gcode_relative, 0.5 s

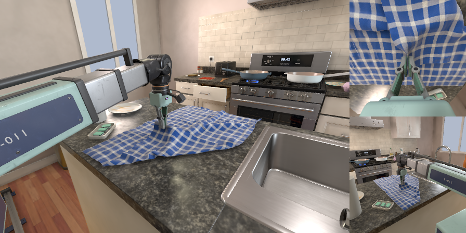R 632 167 966, 0 0 -100, -98 -22 0, 3. Base. Camera 283 -311 1232, 61 70 -37, 75 -66 -3

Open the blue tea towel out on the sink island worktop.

G91 G1 X-28.2 Y-51.5 Z52.0 A3.3 B-2.9 C14.7 S5.3
